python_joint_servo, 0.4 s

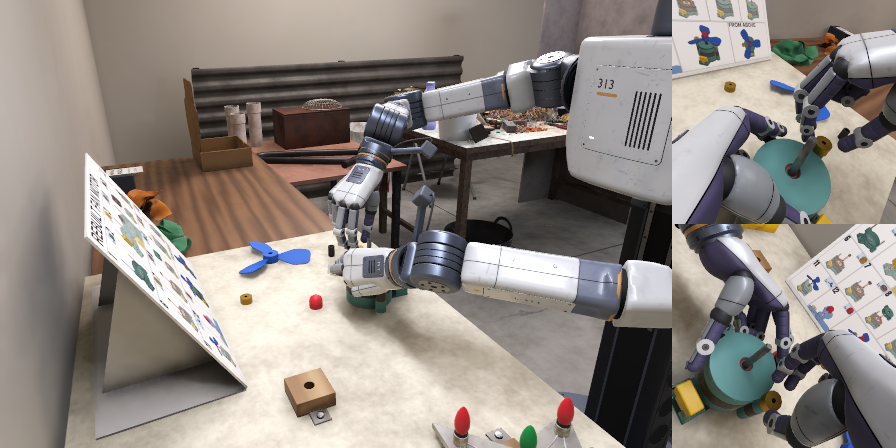R joints 69 48 -72 106 57 -62 30, 585 -152 95, 3 -1 -100, 88 48 2, 28, tips 15 26 124, 24 68 126, 6 69 125, -10 40 66, -22 39 59. L joints 55 18 -63 71 98 -43 15, 591 -100 61, -41 -71 -58, -87 50 0, 90, tips 15 8 124, 24 -101 126, 7 -94 125, -10 -40 66, -21 -39 60. Torso joints 666. Base. Camera 942 578 462, -36 -85 -38, -92 40 -2
right.servo_j([1.197, 0.842, -1.265, 1.857, 0.998, -1.075, 0.532])
right.gripper.move(0.028)
right.move_thumb(0.015, 0.026, 0.124)
right.move_index(0.024, 0.068, 0.126)
right.move_middle(0.006, 0.069, 0.125)
right.move_ring(-0.010, 0.040, 0.066)
right.move_little(-0.022, 0.039, 0.059)
left.servo_j([0.957, 0.308, -1.094, 1.244, 1.707, -0.747, 0.266])
left.gripper.move(0.090)
left.move_thumb(0.015, 0.008, 0.124)
left.move_index(0.024, -0.101, 0.126)
left.move_middle(0.007, -0.094, 0.125)
left.move_ring(-0.010, -0.040, 0.066)
left.move_little(-0.021, -0.039, 0.060)
torso.move(0.666)
base.move(0.000, 0.000, 0.000)

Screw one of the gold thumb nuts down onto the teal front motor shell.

right.servo_j([1.197, 0.842, -1.264, 1.856, 1.000, -1.074, 0.531])
right.move_index(0.023, 0.068, 0.125)
right.move_little(-0.021, 0.039, 0.059)
left.servo_j([0.956, 0.305, -1.095, 1.243, 1.706, -0.746, 0.267])
left.gripper.move(0.065)
left.move_thumb(0.016, -0.015, 0.128)
left.move_index(0.024, -0.093, 0.128)
left.move_middle(0.007, -0.083, 0.124)
left.move_ring(-0.010, -0.040, 0.063)
left.move_little(-0.020, -0.039, 0.057)
